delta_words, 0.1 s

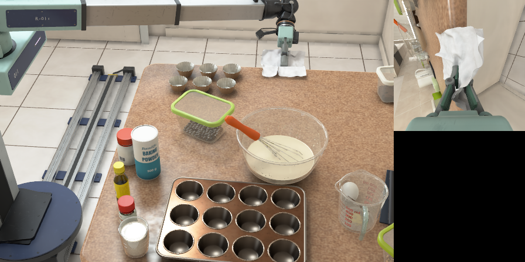R 279 1089 1705, -10 51 -85, 6 86 51, 2. Base. Camera 1988, -2 63 78, 100 3 0

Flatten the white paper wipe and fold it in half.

R left 1 up 8 tipaway 2 open 2 B500500500
